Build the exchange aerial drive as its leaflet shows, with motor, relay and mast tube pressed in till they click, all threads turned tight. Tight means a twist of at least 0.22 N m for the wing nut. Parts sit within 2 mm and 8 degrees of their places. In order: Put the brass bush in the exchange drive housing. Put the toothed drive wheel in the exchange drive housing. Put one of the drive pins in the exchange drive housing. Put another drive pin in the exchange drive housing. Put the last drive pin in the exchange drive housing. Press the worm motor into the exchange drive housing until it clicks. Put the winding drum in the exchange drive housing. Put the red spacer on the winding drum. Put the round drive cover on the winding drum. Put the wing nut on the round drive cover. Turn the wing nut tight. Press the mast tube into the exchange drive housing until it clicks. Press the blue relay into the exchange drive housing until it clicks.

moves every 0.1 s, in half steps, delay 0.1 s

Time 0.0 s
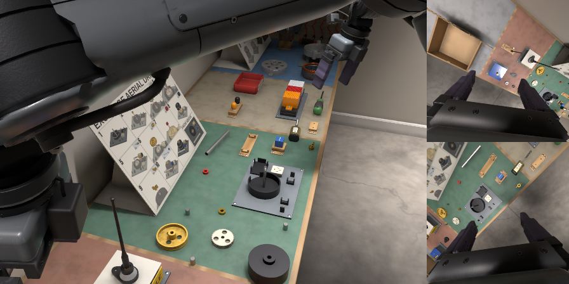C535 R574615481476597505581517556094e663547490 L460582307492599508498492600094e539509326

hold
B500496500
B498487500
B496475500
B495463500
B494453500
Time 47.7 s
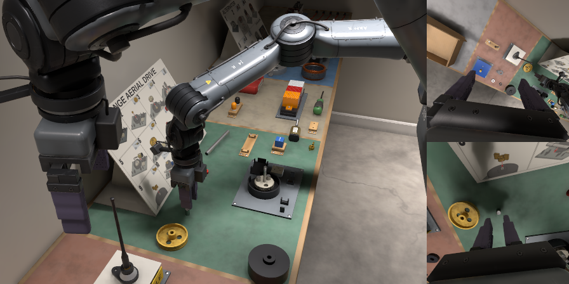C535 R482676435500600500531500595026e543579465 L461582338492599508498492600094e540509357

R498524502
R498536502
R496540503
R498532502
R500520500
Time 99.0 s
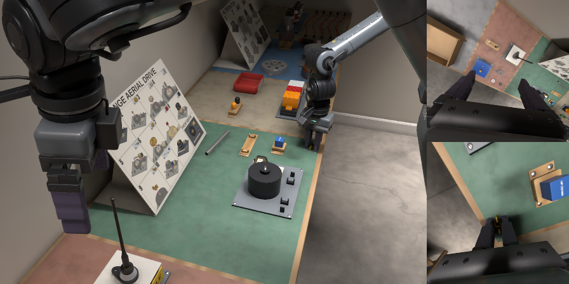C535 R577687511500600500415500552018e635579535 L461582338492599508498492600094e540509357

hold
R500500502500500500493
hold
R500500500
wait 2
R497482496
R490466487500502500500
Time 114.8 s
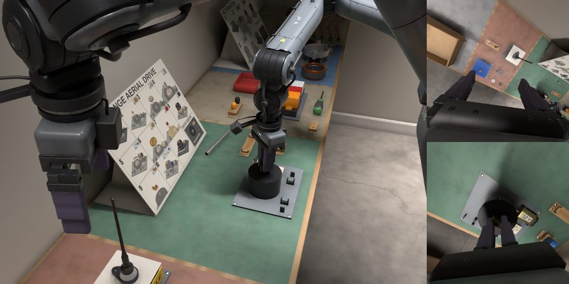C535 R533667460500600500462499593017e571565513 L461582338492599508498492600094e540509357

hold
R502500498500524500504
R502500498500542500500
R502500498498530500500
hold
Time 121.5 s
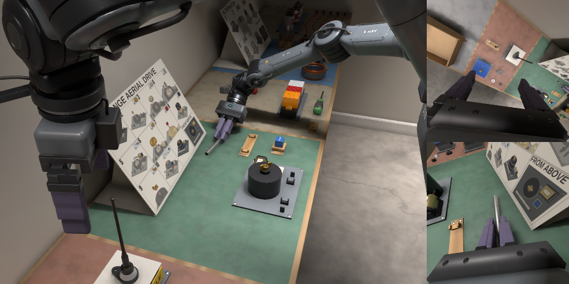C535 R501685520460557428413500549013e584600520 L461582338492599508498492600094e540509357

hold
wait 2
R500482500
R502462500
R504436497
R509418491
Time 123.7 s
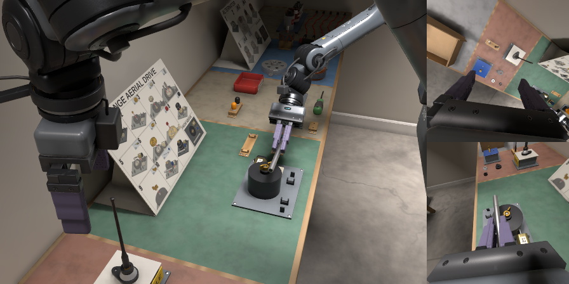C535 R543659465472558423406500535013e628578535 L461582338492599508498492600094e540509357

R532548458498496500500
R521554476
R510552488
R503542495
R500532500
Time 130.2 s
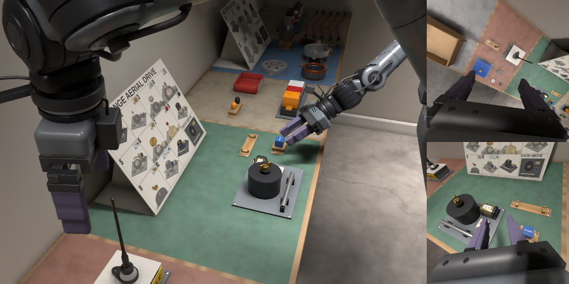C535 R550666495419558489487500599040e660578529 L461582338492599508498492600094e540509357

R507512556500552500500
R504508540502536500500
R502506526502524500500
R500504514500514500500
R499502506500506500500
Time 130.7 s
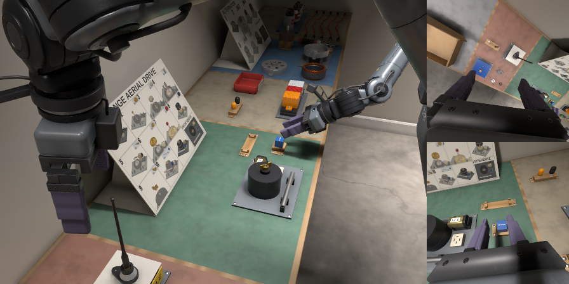C535 R552669510422557525530500595040e653581531 L461582338492599508498492600094e540509357

hold
hold
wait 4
R500500498
hold
hold
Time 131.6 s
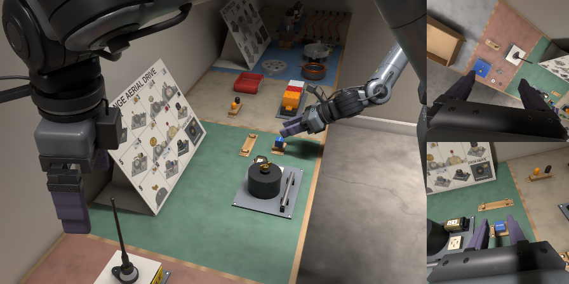C535 R552669510422557527532500595040e652581531 L461582338492599508498492600094e540509357

hold
R494510503
R486522504
R481536505
R483542505
R490534504
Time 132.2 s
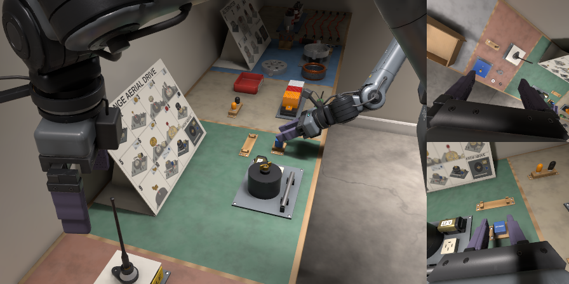C535 R549675511422557526532500595040e647584533 L461582338491599508498492600094e540509357

R498524500500498500500
R500512500
hold
hold
R500500500500500500473
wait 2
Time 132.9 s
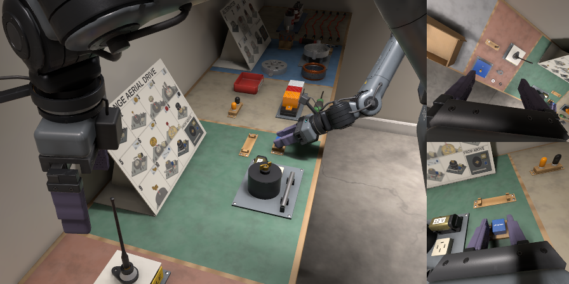C535 R548679511422557526531500595040e642587533 L461582338492599508498492600094e540509357

hold
hold
hold
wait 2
R500484500
R499468496
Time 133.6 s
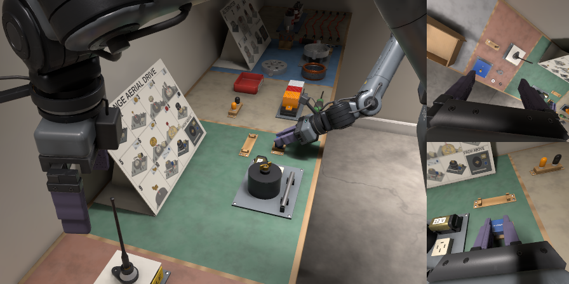C535 R548679511422557526531500595025e642587533 L461582338492599508498492600094e540509357

R497456478
R493450455
R487466429
R482486412
R481498406
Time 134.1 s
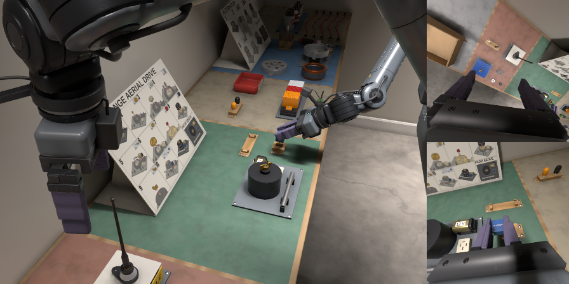C535 R547669502422557526531500595025e643586533 L461582338492599508498492600094e540509357

R484500409500502500500
R488504423e419596472
R491510441e450588467
R495514468e478560473
R498516488e496532485
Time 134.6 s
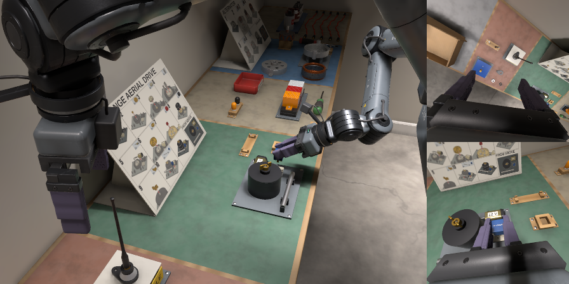C535 R543670479422558526532500595025e622609529 L461582338491599508498492600094e540509357

R498512498e505516491
R498508500e508506497
Re506502499
R500500500
hold
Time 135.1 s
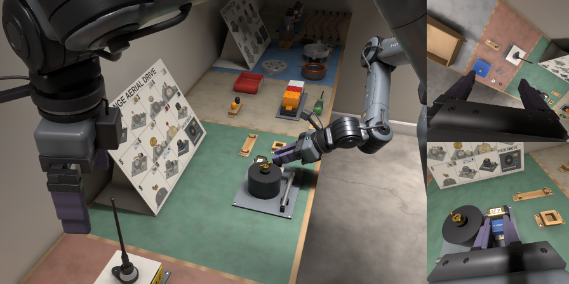C535 R542672478422557526532500595025e623614526 L461582338492599508498492600094e540509357

hold
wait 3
R500508502
R500516502
R500518502
R500514500
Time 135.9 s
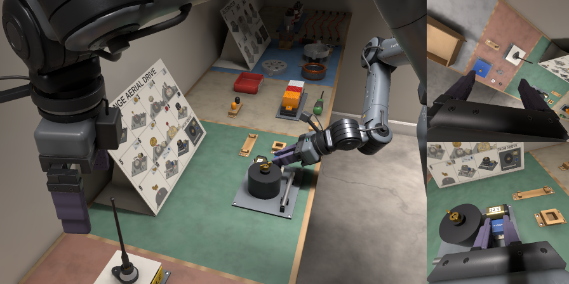C535 R542675478422557526532500595025e623614526 L461582338492599508498492600094e540509357

R500512500
R500514500
R498518500
R496520501
R494524501
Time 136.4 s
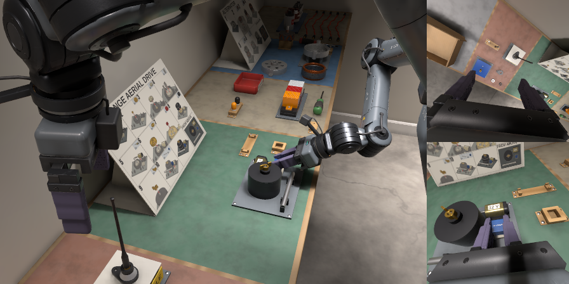C535 R542677478422557526532501595025e623615526 L461582338492599508498492600094e540509357

R492526501
R492520503
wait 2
R498508500
R500498500
R502496500
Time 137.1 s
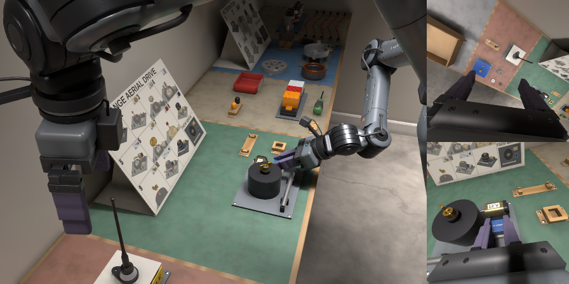C535 R542678478422557526532500595025e623615526 L461582338492599508498492600094e540510357

hold
hold
hold
R502496500500500500510
hold
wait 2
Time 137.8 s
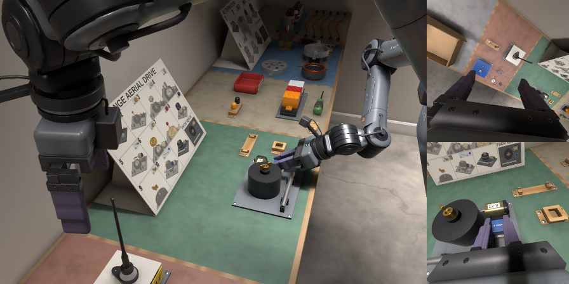C535 R542678478422557526532500595025e623615526 L461582338491599508498492600094e540509357

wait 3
R500500500
hold
hold
R508486497
R517468493e524506498
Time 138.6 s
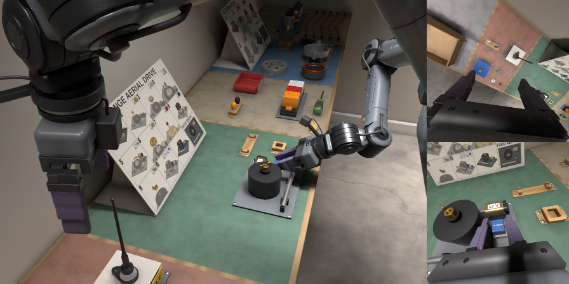C535 R543677478422557526532500595035e623615526 L461582338492599508498492600094e540509357

R529452491e541512493
R537438488e552522486
R527450490e546522485
R512478496e525514490
hold
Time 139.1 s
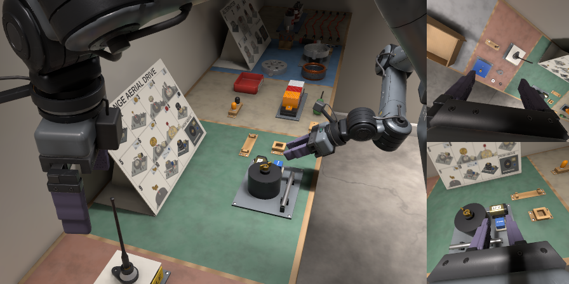C535 R550664475422557526532500595035e633619523 L461582338492599508498492600094e540509357

hold
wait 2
R500494500 L500494500
R500480500e500482500 L500480500e502480498
R500466500e500464500 L500464500e500464500
R500454502e500458500 L498454500e500456498
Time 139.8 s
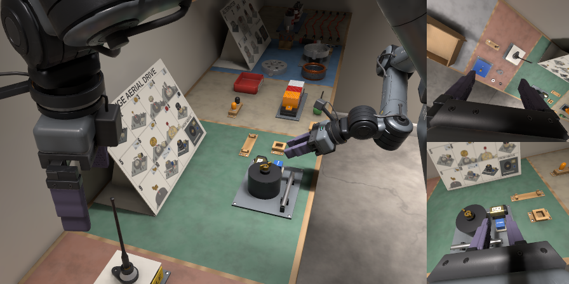C535 R550662475422557526532500595035e634618523 L461580338492599508498492600094e540508357

R500452500e500460500 L500454500e501458496
R500456500e500462500 L500456500e502458498
R500460500e500462500 L500460500e500460500
R500460500e500460500 L500460500e500460500
R500464500e500458500 L500464500e498462502
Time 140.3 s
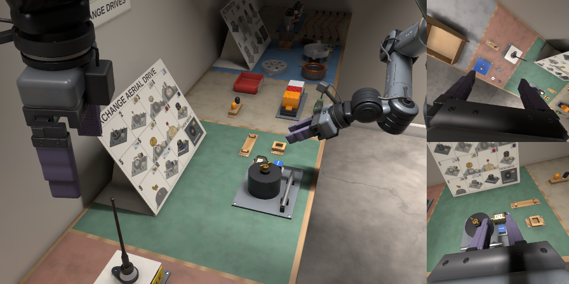C535 R550650475422557526532500595035e634607523 L461567338491599508498492600094e540496356

R500478500e500462500 L500476500e497468507
R500492500
hold
hold
hold
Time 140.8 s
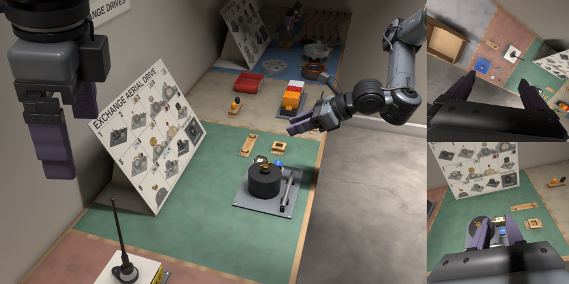C535 R550645475422557526532500595035e634600523 L461562338492599508498492600094e540489357

hold
hold
hold
hold
hold
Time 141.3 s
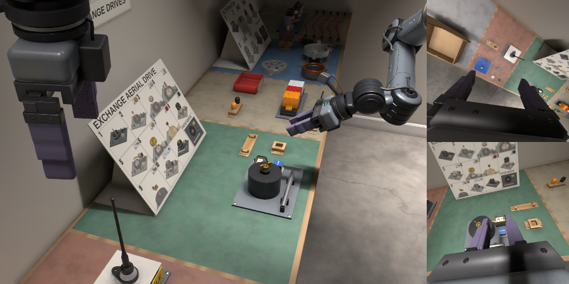C535 R550644475422557526532500595035e634600523 L461562338492599508498492600094e540489357

hold
hold
hold
hold
hold
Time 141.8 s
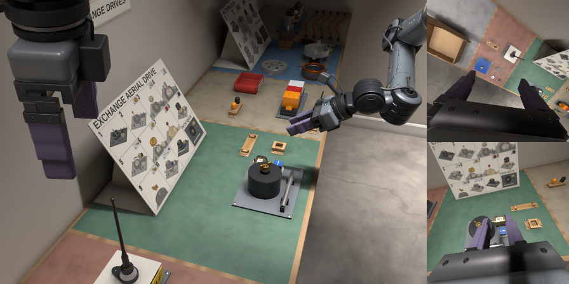C535 R550644475422557526532500595035e634600523 L461562338492599508498492600094e540489357

done
